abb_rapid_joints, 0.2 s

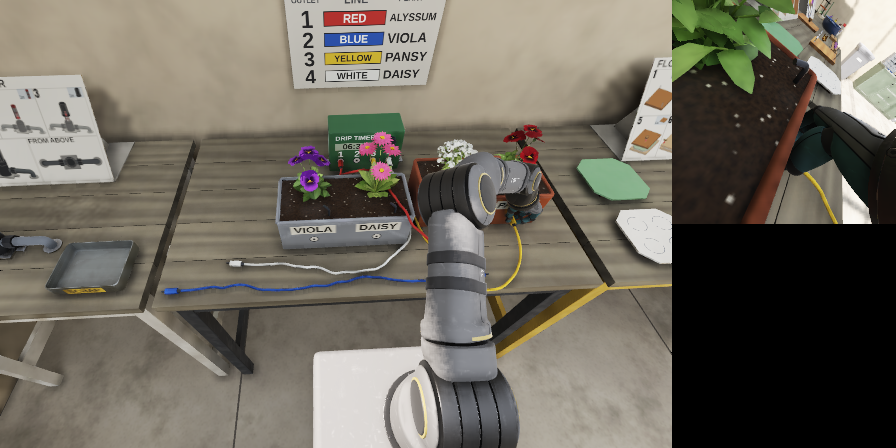R joints 1 62 -47 80 26 32 55, 504 -341 889, 16 10 -98, -6 -99 -11, 9, tips 9 28 103, 19 49 105, 5 50 105. Torso joints 595. Base. Head -3 53. Camera 11 154 1558, 60 -3 -80, -5 -100 0
MoveAbsJ [1.0,61.7,-47.3,80.0,26.1,31.6,55.2], vmax, fine, tool0;
g_MoveTo 8.8;
Set_thumb [9.3,28.3,103.4];
Set_index [18.9,49.2,104.9];
Set_middle [5.0,50.2,104.7];
Set_torso [594.7];
Set_base [0.0,0.0,0.0];
Set_head [-2.8,53.4];

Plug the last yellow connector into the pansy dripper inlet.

MoveAbsJ [1.1,62.4,-47.2,78.5,26.2,32.0,55.7], vmax, fine, tool0;
g_MoveTo 0.0;
Set_thumb [16.4,51.3,93.4];
Set_index [17.9,36.9,100.0];
Set_middle [4.4,37.0,97.6];
Set_base [0.1,0.0,0.0];
